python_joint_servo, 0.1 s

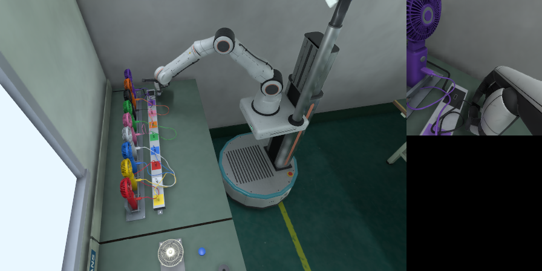R joints 22 44 86 137 -53 -48, 671 -387 35, 15 -8 -99, -13 -99 6, 1, tips 24 50 155, 26 82 157, 9 63 93, -14 59 83, -31 58 75. Torso joints 479. Base. Camera 688 956 1137, -15 -62 -77, -97 25 -1
arm.servo_j([0.388, 0.770, 1.500, 2.396, -0.919, -0.841])
arm.gripper.move(0.001)
arm.move_thumb(0.024, 0.050, 0.155)
arm.move_index(0.026, 0.082, 0.157)
arm.move_middle(0.009, 0.063, 0.093)
arm.move_ring(-0.014, 0.059, 0.083)
arm.move_little(-0.031, 0.058, 0.075)
torso.move(0.479)
base.move(0.000, 0.000, 0.000)

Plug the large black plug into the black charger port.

arm.servo_j([0.384, 0.785, 1.479, 2.403, -0.926, -0.843])
arm.gripper.move(0.000)
arm.move_thumb(0.025, 0.053, 0.153)
arm.move_index(0.026, 0.078, 0.156)
arm.move_ring(-0.015, 0.060, 0.083)
arm.move_little(-0.030, 0.058, 0.076)
